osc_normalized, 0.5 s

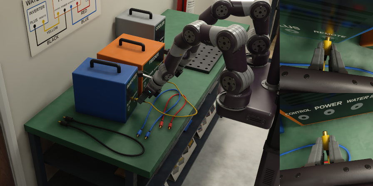R 481 -95 972, 55 0 -84, -1 -100 -1, 16. L 514 104 953, 54 6 -84, 12 -99 0, 16. Base. Camera -159 1493 2019, 37 -75 -55, -89 -45 2

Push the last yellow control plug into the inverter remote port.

[-0.001, -0.001, 0.000, 0.000, 0.000, 0.000, 1.00, 0.046, 0.005, 0.001, 0.000, 0.000, 0.000, 1.00, 0.000, 0.000, 0.000]
